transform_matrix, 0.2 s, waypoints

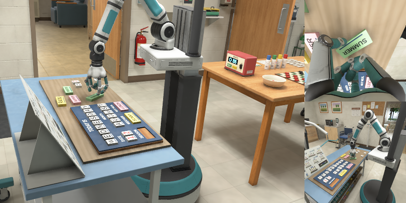R 469 106 57, 0 0 -100, -67 74 0, 50, tips 0 -46 146, -20 7 93, 16 22 146, -16 21 146, 13 4 122. Base. Camera 769 1767 684, -33 -87 -37, -94 33 7
matrix: -0.738 -0.674 -0.001 0.469 -0.674 0.738 0.000 0.106 0.001 0.000 -1.000 0.057; gripper: 0.050; thumb: 0.000 -0.046 0.146; index: -0.020 0.007 0.093; middle: 0.016 0.022 0.146; ring: -0.016 0.021 0.146; little: 0.013 0.004 0.122
base: 0.000 0.000 0.000

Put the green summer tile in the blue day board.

matrix: -0.745 -0.667 0.003 0.470 -0.667 0.745 0.001 0.103 -0.003 -0.001 -1.000 0.054; thumb: 0.000 -0.047 0.146; little: 0.014 0.005 0.121
